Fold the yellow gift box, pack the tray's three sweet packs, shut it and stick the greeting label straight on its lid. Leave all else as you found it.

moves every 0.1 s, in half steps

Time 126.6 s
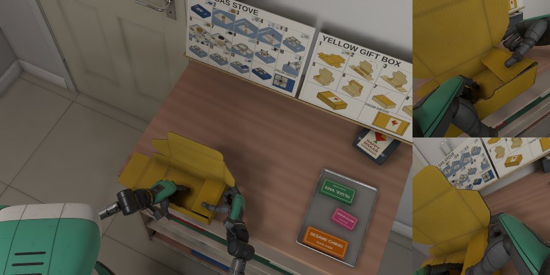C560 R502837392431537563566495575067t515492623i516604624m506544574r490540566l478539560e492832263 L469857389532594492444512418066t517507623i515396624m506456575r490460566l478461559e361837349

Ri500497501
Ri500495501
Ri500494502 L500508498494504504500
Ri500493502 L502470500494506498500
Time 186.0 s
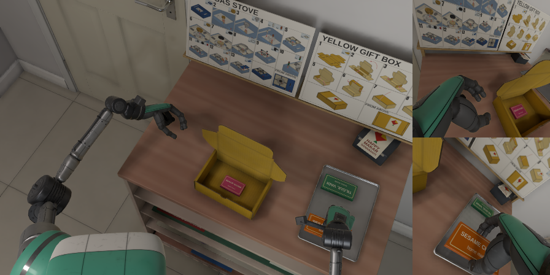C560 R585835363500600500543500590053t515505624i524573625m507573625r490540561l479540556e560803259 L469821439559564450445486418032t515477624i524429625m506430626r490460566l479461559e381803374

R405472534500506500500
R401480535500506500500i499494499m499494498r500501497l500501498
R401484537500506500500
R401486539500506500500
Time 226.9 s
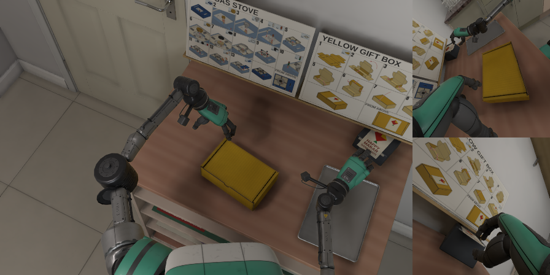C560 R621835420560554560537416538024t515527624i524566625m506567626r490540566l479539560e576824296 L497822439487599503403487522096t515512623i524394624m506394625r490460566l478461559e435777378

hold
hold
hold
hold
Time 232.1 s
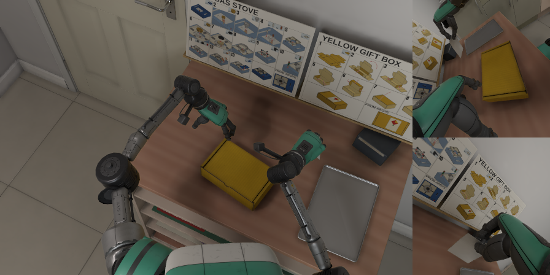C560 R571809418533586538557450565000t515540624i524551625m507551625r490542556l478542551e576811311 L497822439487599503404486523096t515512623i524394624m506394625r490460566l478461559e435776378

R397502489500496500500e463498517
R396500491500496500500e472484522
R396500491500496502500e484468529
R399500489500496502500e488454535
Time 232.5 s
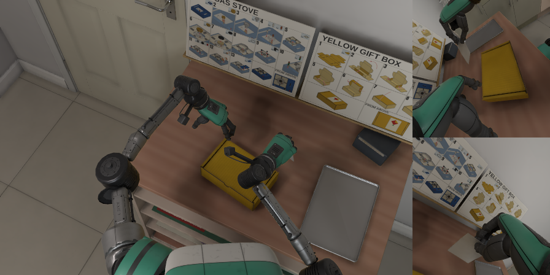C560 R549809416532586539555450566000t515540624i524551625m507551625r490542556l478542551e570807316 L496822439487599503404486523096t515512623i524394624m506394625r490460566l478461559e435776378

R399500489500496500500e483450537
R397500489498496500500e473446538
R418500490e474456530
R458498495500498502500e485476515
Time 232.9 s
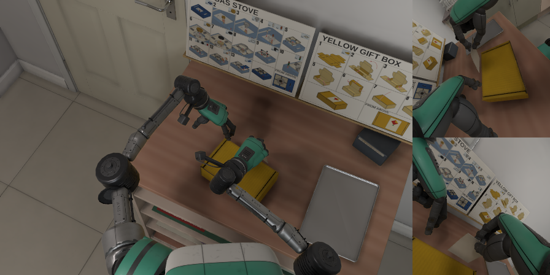C560 R529810414531586539553450568000t516540624i524551625m507551625r490542556l478542551e566797323 L496822439487599503404486523096t515512623i524394624m506394625r490460566l478461559e435777378

hold
hold
hold
R500500500
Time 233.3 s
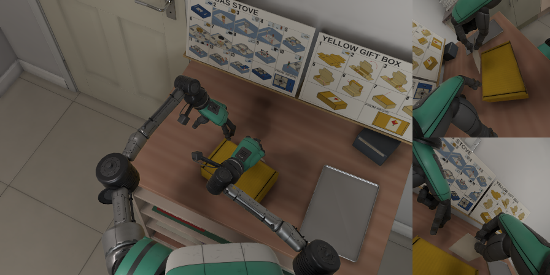C560 R528809414531587540554450568000t515540624i524551625m507551625r490542556l478542551e565797324 L497822439487599503404486523096t515512623i524394624m506394625r490460566l478461559e435776378

hold
hold
hold
hold
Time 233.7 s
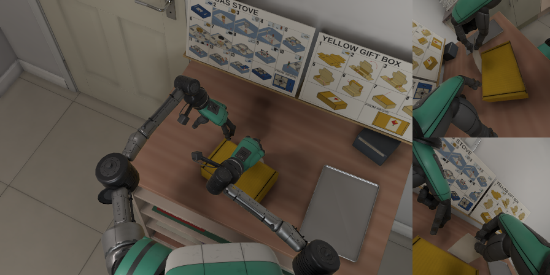C560 R528809414530587540553450568000t515540624i524551625m507551625r490542556l478542551e565797324 L496822439487599503404486523096t515512623i524394624m506394625r490460566l478461559e435776378

hold
hold
Rt502508498m498494497r500501500
hold
R500508500e504496500
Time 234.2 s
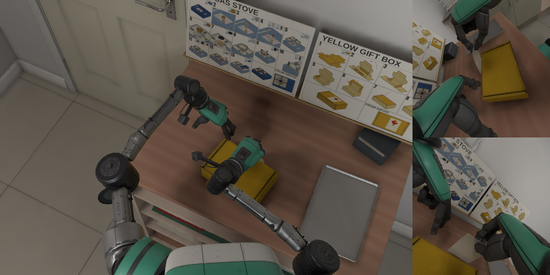C560 R528809414530587540553450568000t516539624i524551625m506550625r490543556l478542551e565797324 L496822439487599503404486523096t515512623i524394624m506394625r490460566l478461559e435776378

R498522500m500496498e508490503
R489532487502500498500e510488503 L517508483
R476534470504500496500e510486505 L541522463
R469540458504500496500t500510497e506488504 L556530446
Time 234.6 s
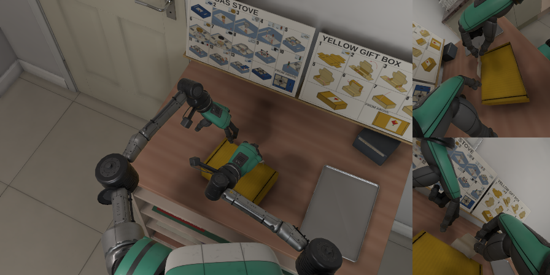C560 R526815412532586541553448567000t516538624i524551625m506550625r490543556l478542551e567795324 L500824436486599503404486523096t515512623i524394624m506394625r490460566l478461559e435778378

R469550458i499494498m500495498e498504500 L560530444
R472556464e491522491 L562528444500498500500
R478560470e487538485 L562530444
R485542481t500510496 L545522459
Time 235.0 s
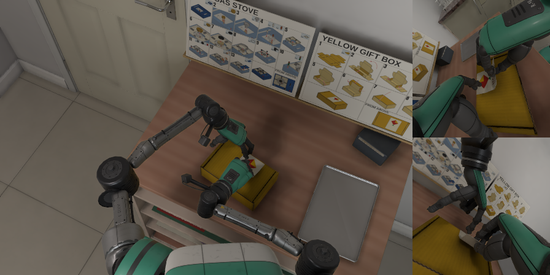C560 R520826404532585542552447567000t516538624i524550625m506550625r490543556l478542551e566798323 L513830425486599503403486522096t515512623i524394624m506394625r490460566l478461559e435781377

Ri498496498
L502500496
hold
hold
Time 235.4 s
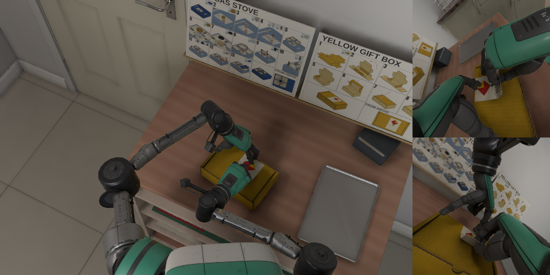C560 R519829403532585542552447567000t516538624i523550625m506550625r490543556l478542551e565800322 L515832422486599503403486522096t515512623i524394624m506394625r490460566l478461559e435782377

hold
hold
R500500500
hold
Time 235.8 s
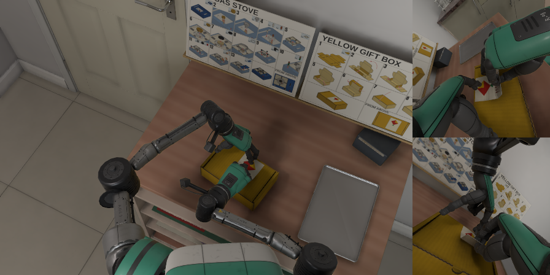C560 R520829403532585542552447567000t516538624i523550625m506550625r490543556l478542551e565800322 L515832422486599503403486522096t515512623i524394624m506394625r490460566l478461559e435782377

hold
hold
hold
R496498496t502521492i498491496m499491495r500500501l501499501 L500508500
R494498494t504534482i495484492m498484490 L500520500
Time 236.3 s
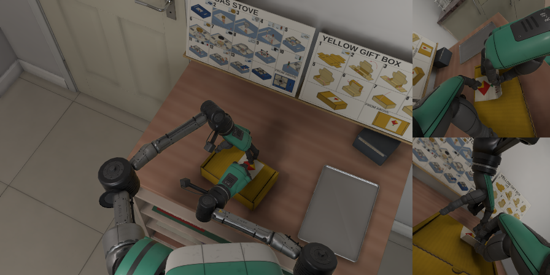C560 R519829403532585542553447567000t516539624i524550625m507550625r490543556l478542551e565800322 L515832422486599503403486522096t515512623i524394624m506394625r490460566l478461559e435782377

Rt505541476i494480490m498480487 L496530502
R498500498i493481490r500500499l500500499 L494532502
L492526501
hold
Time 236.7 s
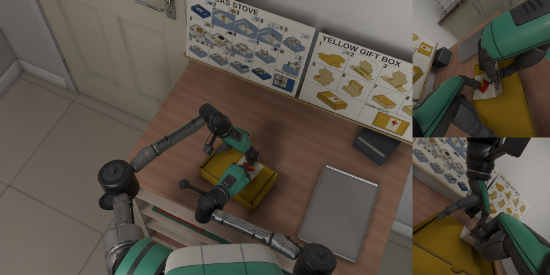C560 R519828402532585542552447567000t515540624i524549625m506549625r490543556l478541551e565800322 L515836422489599504403488522096t515512623i524394624m507393624r490460566l478461559e435784377

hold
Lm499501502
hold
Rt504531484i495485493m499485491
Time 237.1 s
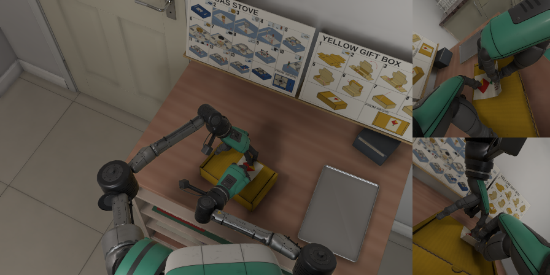C560 R519829402532585542552447567000t515540624i524549625m506549625r490543556l478541551e565800322 L515836423490599504403490522096t515512623i524394624m507393624r490460566l478461559e434784376

Rt501511496i498495498m500495497 Lm498502502
Rt500499500i500501500m500501500 Lm498502503
Rt500499500i500501500
Rt500499500i500502500m500502500 Lm498502503
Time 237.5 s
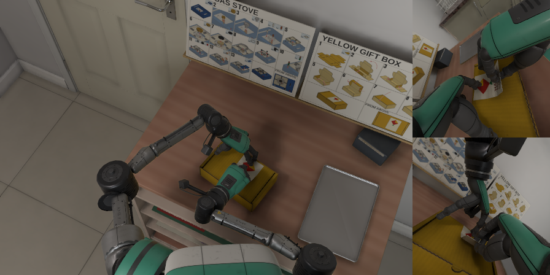C560 R519828402532585542552447567000t516538624i524550625m506551625r490543556l478541551e565800322 L515836422490599504403490522096t515512623i524394624m507393625r490460566l478461559e434784376

Rt500498500i500502500m500502500
Rt500495500i501508500m500508500r500499501l500499501
Rt499489500i500512500m500512500r500497503l500499504
Rt499488499r500498506l500499503
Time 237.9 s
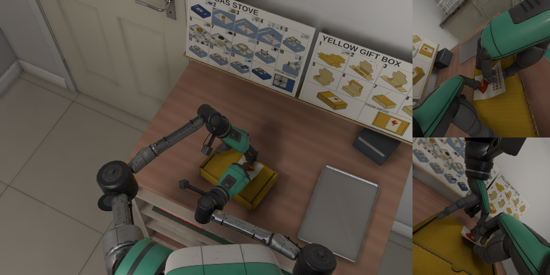C560 R519828402532585542552447567010t516533624i524558625m506558625r490541557l478540553e565800322 L515835422491599504403490522096t515512623i524394624m506393626r490460566l478461559e434784376

Rt499489499l501499505
Ri500502500r500500503l501499504 L496522500499500510500
Rt499494500r500500502l501499504
Rt498496501i500501500r500500502l500500502 Lm497501501
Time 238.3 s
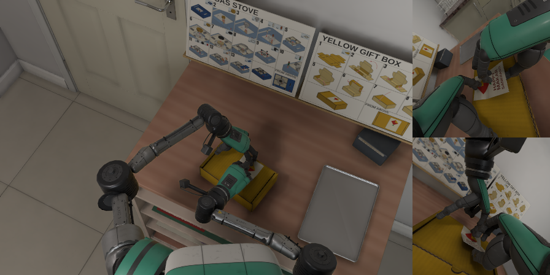C560 R519829403532585542553447567024t516525623i524564625m506564625r490540563l479539558e565800322 L515835422491599504403490523096t515512623i524394624m507394626r490460566l478461559e434784376

Rt498497501r500500502
Rt498499501r500500502l500500501
Rt499502500r500500502 Lm498501501
R500500500t501506500
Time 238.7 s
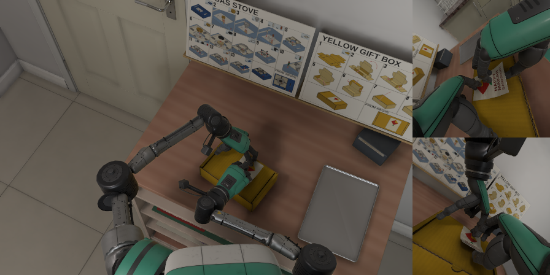C560 R519828402532585542552447567026t514523624i524564625m506564625r490540565l478539559e565800322 L515836422491599504403490523096t515512623i524394624m505393625r490460566l478461559e434784376

R497498492t501506500 Lm499501501
R495496480
R505488454 Lm500501501
R521480435500498500500t500497500i500504500m500504500 L494516502
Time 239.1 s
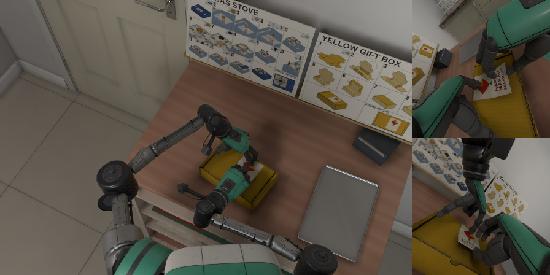C560 R518827397532585542552447567020t515529624i524564625m506564625r490540566l478539560e567801321 L515836422491599504403490523096t515512623i524394624m505393625r490460566l478461559e434784376

R547474433498496502500t500491500i500509500m500510500 L490498493
R568472441494492502500t500486500i500514500m500515500e590492470 L485480483
R584472450492490503500t500483500i500516500m500517500e603484459 L476484466m501504501
R589474454492488503500t500482500i500517500m500517500e604482447 L471502456m501501500
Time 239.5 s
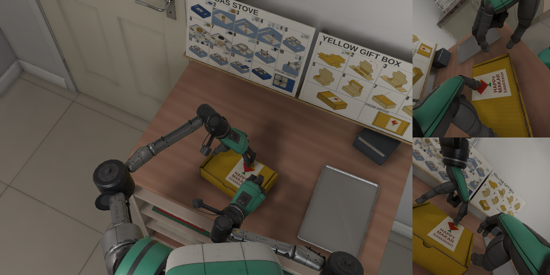C560 R530822385528586541549450571049t515515625i524579625m506579625r490540566l478539560e584800315 L512833419487599504403487522096t515512623i524394624m505395626r490460566l478461559e430783376

R595484466492488503500t500482500i500517500m500517500e601484437 L474526466m501499499
R600494479492490503500t500483500i500517500m500517500e597484429 L485532487
R603502487492490503500t500484498i499513500m500516500e590480420 L494526500
R605506491494490506500e584476414 Lm501500501
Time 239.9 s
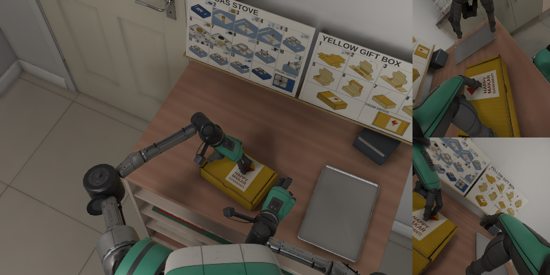C560 R550820379523589539544455577094t515492624i524601625m506601626r490540566l478539560e603797301 L509836415489599504403488522096t515512623i524394624m505394624r490460566l478461559e425784373

R603506493494488506500i500504499e575472409
R597506495494490504500e562472414
R562502498496494502500 Lm501499502
R524502500i500502499
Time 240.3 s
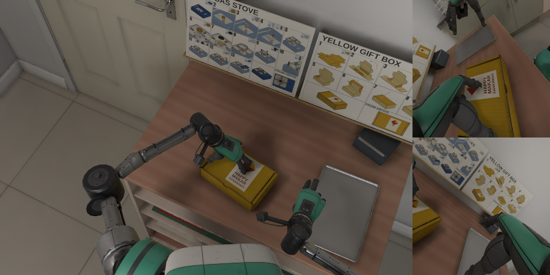C560 R568821377518591537540459582096t515488623i524604625m506606625r490540566l478539560e616791285 L509836415490599504403489522096t515512623i524394624m506394624r490460566l478461559e425784373

Lm502499502
Lm502498502
hold
L496516498m501499502
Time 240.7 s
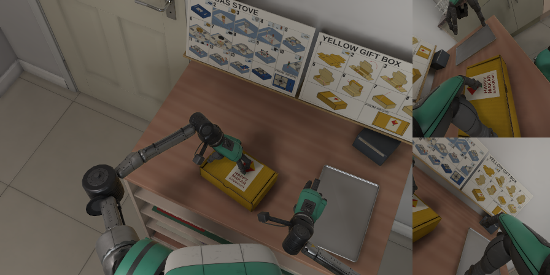C560 R568821377518591537540459582096t515488623i523602626m506606625r490540566l478539560e616791284 L509836415490599504403490522096t515512623i524394624m506394625r490460566l478461559e425784373

L491498491m501499502
L485480481
L478486464
L473502456
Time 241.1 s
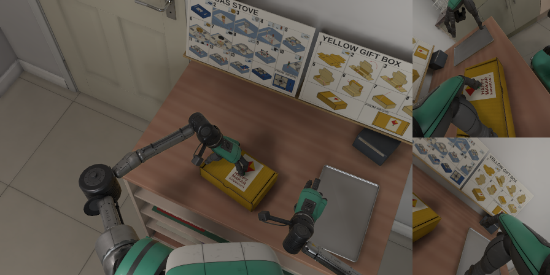C560 R568821378518591537540459582096t515488623i523602626m506606625r490540566l478539560e616791284 L507833412487599504403487522096t515512623i524394624m507393627r490460566l478461559e422783372

L476526466m499501499
L485532487
L492528499m500501499
hold
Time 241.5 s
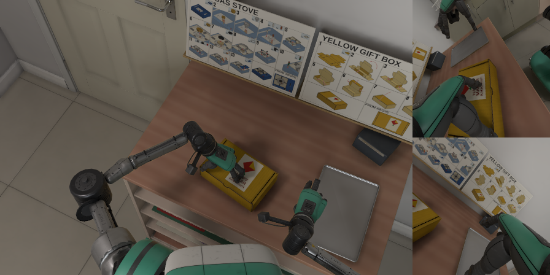C560 R568821377518591537540459582096t515488623i523602626m506606625r490540566l478539560e616791284 L503836407489599504403489522096t515512623i524394624m505391624r490460566l478461559e417783369

Lm501503501
Lm501503502
Lm501504502
Lm501504503
Lm501505503
hold
Lm501505503
Lm501506503
Lm501506504
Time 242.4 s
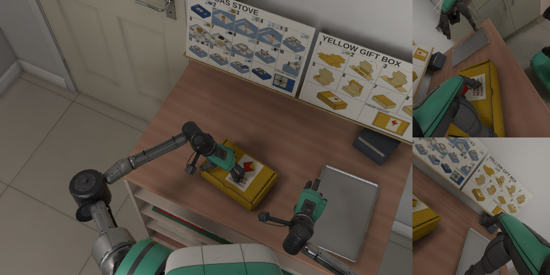C560 R568821377518591537540459582096t515488623i523602626m506606625r490540566l478539560e616791284 L504836408491599504403490522096t515512623i524394624m506392625r490460566l478461559e417783369

hold
hold
Lm501506503
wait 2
R502502506 Lm501507502
hold
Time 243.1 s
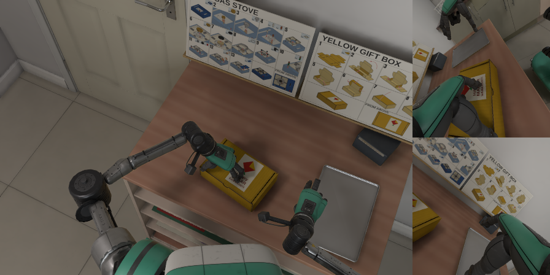C560 R568821377518591537540459582096t515488623i523602626m506606625r490540566l478539560e616791284 L504836408491600504403490522096t515512623i524394624m506393626r490460566l478461559e416783369

R502502506
hold
Lm501507501
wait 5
Lm501508503
hold
hold
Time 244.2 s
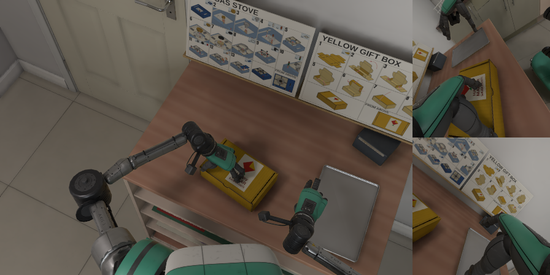C560 R568821378518591537540459582096t515488623i523602626m506606625r490540566l478539560e616791284 L504836408491599504403490522096t515512623i524394624m506393625r490460566l478461559e417783369

L490480497497490508500e494482502
L484442499498482504500
L470424522498476498500m500502501
L451440541498476496500m499495498
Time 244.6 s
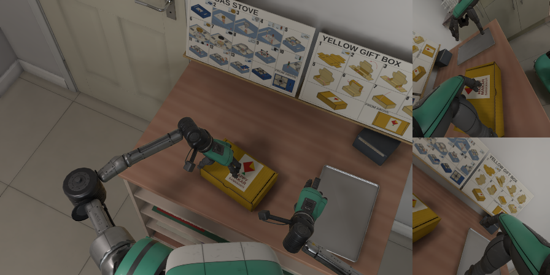C560 R568821378518591537540459582096t515488623i523602626m506606625r490540566l478539560e616791285 L501827409491600502401491512096t515512623i524394624m507400627r490460566l478461559e413779368

L436464560498476494500m499494498
L431480567500478494500
L429490571501476492500
L429490571501476492500
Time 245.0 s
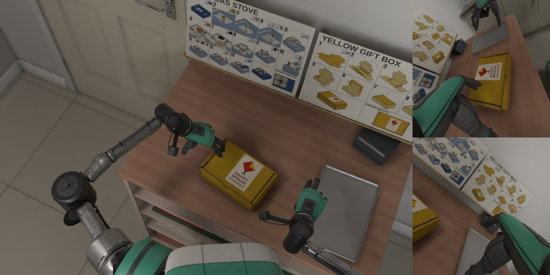C560 R568821378518591537540459582096t515488623i523602625m506606625r490540566l478539560e616791284 L487822422495600501400495495096t515512623i524394624m506394625r490460566l478461559e407776364

L429490569499476492500
L435490564498478494500
L459494541500486496500
L485498515
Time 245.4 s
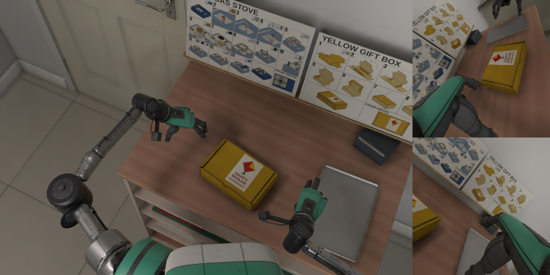C560 R568821378518591537540459582096t515488623i523602625m506606625r490540566l478539560e616791284 L475820434500600499402500481096t515512623i524394624m506394625r490460566l478461559e406776363

hold
L500500498
hold
hold
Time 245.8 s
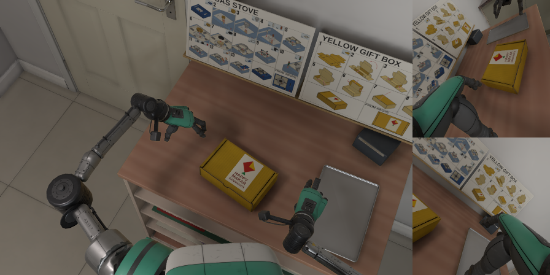C560 R568821378518591537540459582096t515488623i523602625m506606625r490540566l478539560e616791284 L474820434500600500402500481096t515512623i524394624m506394625r490460566l478461559e405776363

hold
hold
hold
hold
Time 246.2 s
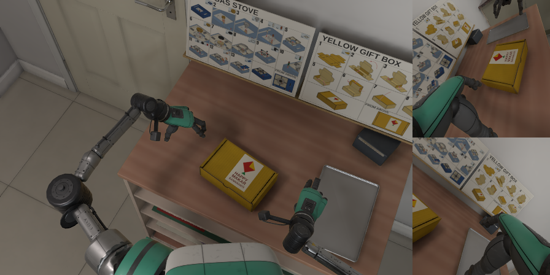C560 R568821378518591537540459582096t515488623i523602625m506606625r490540566l478539560e616791284 L474820434500600500402500481096t515512623i524394624m506394625r490460566l478461559e405776363

hold
hold
hold
hold
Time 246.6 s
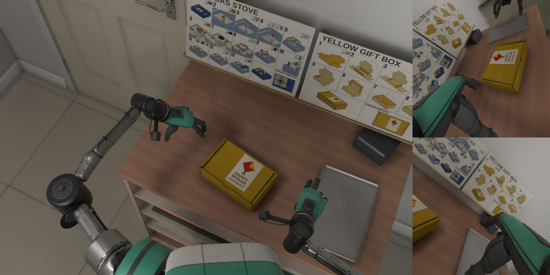C560 R568821378518591537540459582096t515488623i523602625m506606625r490540566l478539560e616791284 L474820434500600500402500481096t515512623i524394624m506394625r490460566l478461559e405776363

done
